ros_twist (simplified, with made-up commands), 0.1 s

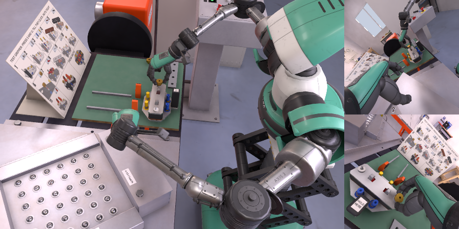R 493 -244 90, 0 0 -100, 99 10 0, 22, tips 15 24 124, 25 61 126, 6 61 125, -10 41 66, -21 39 60. L 561 117 178, 1 -21 -98, -4 98 -21, 67, tips 15 -6 125, 24 -88 126, 6 -88 125, -10 -40 66, -21 -39 59. Base. Camera 480 752 951, -4 -68 -73, -100 -2 7

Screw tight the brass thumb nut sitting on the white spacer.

right_twist: {linear: {x: 0.000, y: 0.000, z: 0.000}, angular: {x: 0.04, y: 0.03, z: -0.97}}
right_gripper: {position: 0.019}
right_thumb: {thumb_x: -0.003, thumb_y: 0.029, thumb_z: -0.006}
right_index: {index_x: 0.000, index_y: -0.039, index_z: -0.003}
right_middle: {middle_x: 0.000, middle_y: 0.000, middle_z: 0.000}
right_ring: {ring_x: 0.000, ring_y: 0.000, ring_z: 0.000}
right_little: {little_x: 0.000, little_y: 0.000, little_z: 0.000}
left_twist: {linear: {x: 0.000, y: 0.000, z: 0.000}, angular: {x: 0.00, y: 0.00, z: 0.00}}
left_gripper: {position: 0.068}
left_thumb: {thumb_x: 0.000, thumb_y: 0.000, thumb_z: 0.000}
left_index: {index_x: 0.000, index_y: 0.000, index_z: 0.000}
left_middle: {middle_x: 0.000, middle_y: 0.000, middle_z: 0.000}
left_ring: {ring_x: 0.000, ring_y: 0.000, ring_z: 0.000}
left_little: {little_x: 0.000, little_y: 0.000, little_z: 0.000}
cmd_vel: {linear: {x: 0.000, y: 0.000}, angular: {z: 0.00}}
